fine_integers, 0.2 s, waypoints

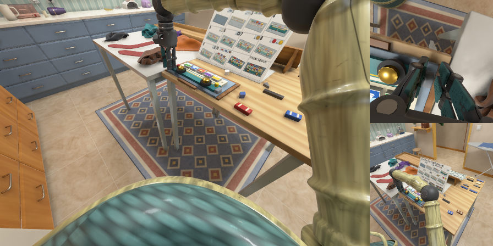R 686 355 863, 0 0 -100, 42 91 0, 24. Base. Camera 110 30 1135, 62 25 -74, 38 -92 0
68642,35549,86320,6826,30652,-28,2381,0,0,0

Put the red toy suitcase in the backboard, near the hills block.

68630,35556,86555,6827,30662,-32,3191,5,3,0
